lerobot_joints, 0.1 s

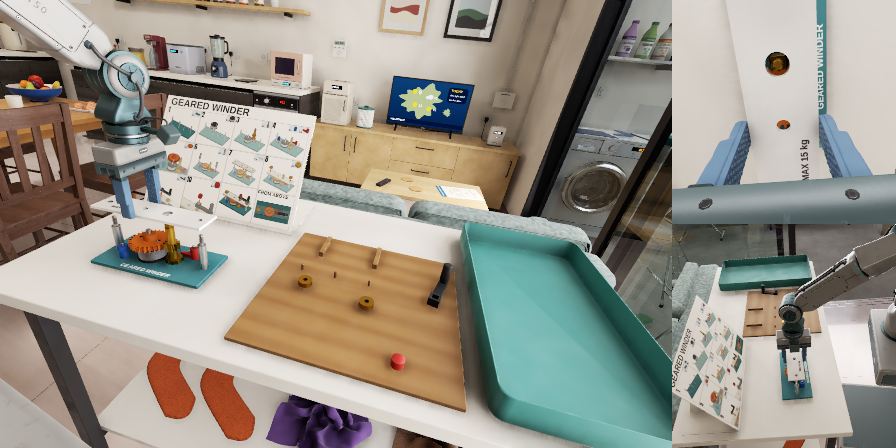R joints -68 36 -52 113 37 50 74, 466 213 123, 0 0 -100, -98 -20 0, 56. Torso joints 525. Camera 100 -329 406, 82 33 -46, 42 -90 10
{"j1.pos": -67.7, "j2.pos": 35.8, "j3.pos": -51.9, "j4.pos": 112.9, "j5.pos": 37.2, "j6.pos": 49.7, "j7.pos": 74.2, "grip.pos": 51, "t1.pos": 524.9}

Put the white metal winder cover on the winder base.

{"j1.pos": -67.4, "j2.pos": 36.2, "j3.pos": -51.4, "j4.pos": 113.1, "j5.pos": 37.7, "j6.pos": 49.1, "j7.pos": 73.8, "grip.pos": 40, "t1.pos": 525.0}
